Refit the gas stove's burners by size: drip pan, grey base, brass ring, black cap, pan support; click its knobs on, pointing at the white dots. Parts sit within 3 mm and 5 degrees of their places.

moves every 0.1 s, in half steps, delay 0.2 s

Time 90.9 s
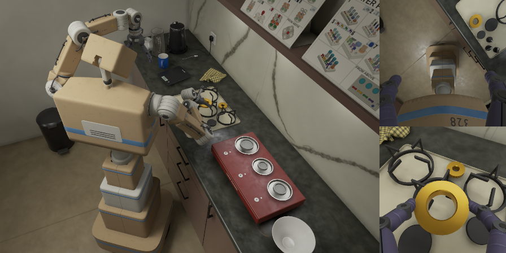C546 R537806596550571549570500428075t500452646i500544646e524783505 L434721591500600500597500476126t500575646i500426647e378666552

R573486422498526499500
R568484420498526499500
R564484418501528498500
R562484414501528498500
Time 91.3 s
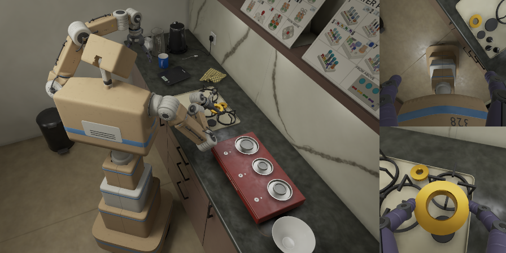C546 R553804579558571539555500417075t500452646i500544646e527781493 L434721591500600500597500476126t500575646i500426647e378666552

R558486413498526499500
R555486409498528499500
R550486411498528499500
R548484410499526497500
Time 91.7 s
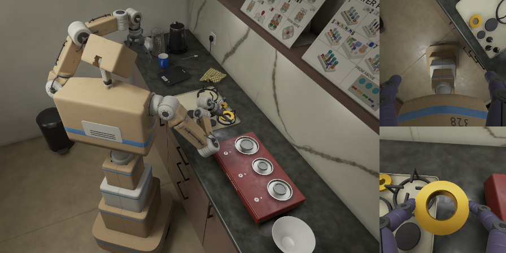C546 R567801560565571527538501407075t500452646i500544646e529778481 L434721591500600500597500476126t500575646i500426647e378666552

R547486407499528497500
R545486406498528499500
R544488404498528499500
R541492406498526499500
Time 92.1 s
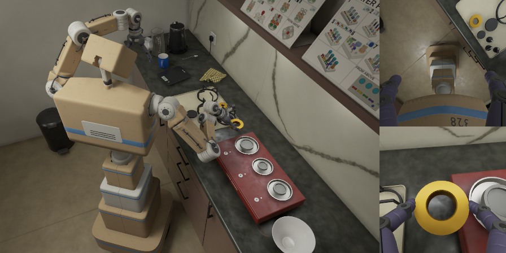C546 R578799540569571514519500402075t500452646i500544646e527775471 L434721591500600500597500476126t500575646i500426647e378666553

R537496411498526499500
R530504424498522499500
R523512440499516497500
R512516461501510498500
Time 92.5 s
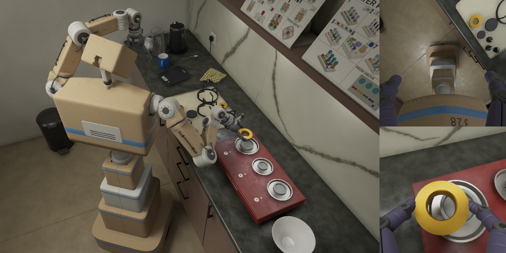C546 R586799521570571501501500400075t500452646i500544646e522776464 L434721591500600500597500476126t500575646i500426647e378666553

R504514482500506500500
R501506494
hold
hold
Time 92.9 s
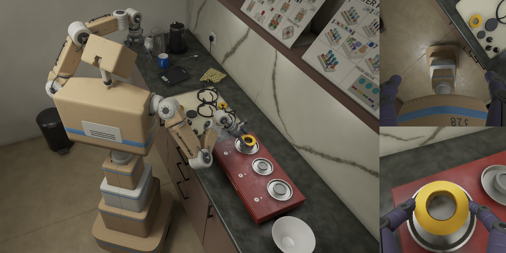C546 R589802516570571498496500400075t500452646i500544646e518779464 L434721591500600500597500476126t500575646i500426647e378666553

hold
R495496497
R492498498
R491502500
R494504499
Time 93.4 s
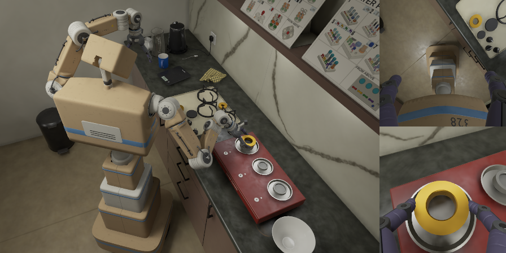C546 R588803516570571497496500400075t500452646i500544646e518779463 L434721591500600500597500476126t500575646i500426647e378666553

R494504499
R494504499
R496504498
R496504498
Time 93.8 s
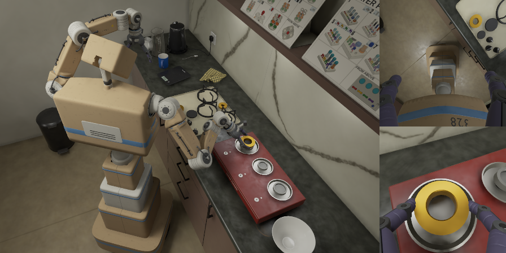C546 R588804516570571497496500400075t500452646i500544646e517779463 L434721591500600500597500476126t500575646i500426647e378666553

R498502499t500513499i500481498
Rt500501500i500500501
Rt500498500i500502500
Rt500496500i500504500
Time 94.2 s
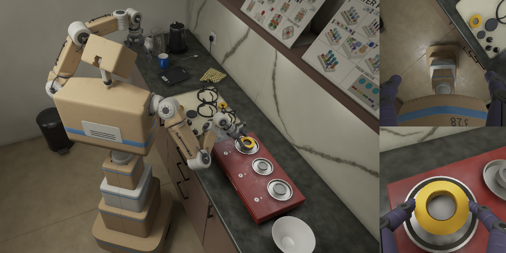C546 R588806516570571497496500400075t500452646i500544647e516780463 L434721591500600500597500476126t500575646i500426647e378666553

Rt500492500i500509499
Rt500492500i500509500
Rt500497500i500506500
Ri500502500
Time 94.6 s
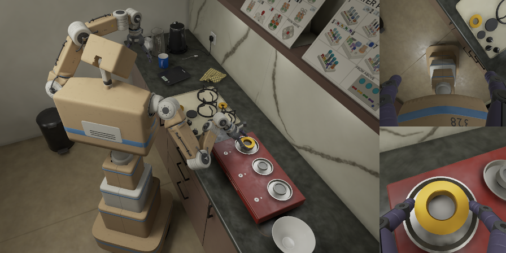C546 R588806516571571497496500400088t500446646i500550647e516780463 L434721591500600500597500476126t500575646i500426647e378666553

Rt500502500
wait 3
R496484500
R494468504t500504500i500495500
R490452520500496500500
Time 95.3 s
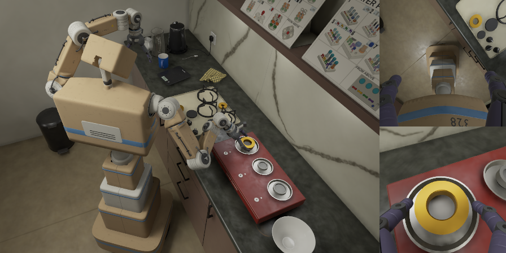C546 R588806516570571497496500400092t500445646i500554647e517779463 L434721591500600500597500476126t500575646i500426647e378666553

R484444537499490502500t500504500
R474452563499484502500t500498500i500499500
R464468587501480503500t500504500i500491500
R460488596500478504500t500502500i500499500
